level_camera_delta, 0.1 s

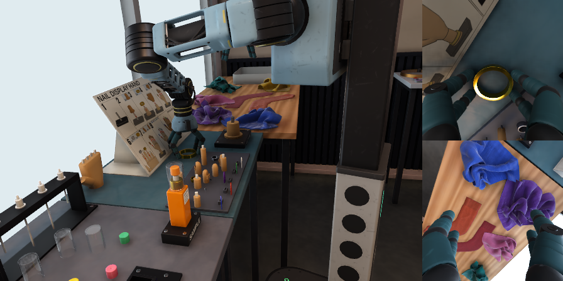R 110 157 1411, 0 100 0, -96 0 -28, 112, tips 19 -66 131, 19 66 131, -19 66 131, -19 -66 131. L -113 419 999, 0 100 0, 93 0 37, 55, tips 19 35 131, 19 -36 131, -19 -36 131, -19 36 131. Base. Camera 1275, -3 36 93, 100 7 0

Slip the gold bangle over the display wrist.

R500500500 L500500500500500500491t500495500i500504500m500505500r500495500 B500500500
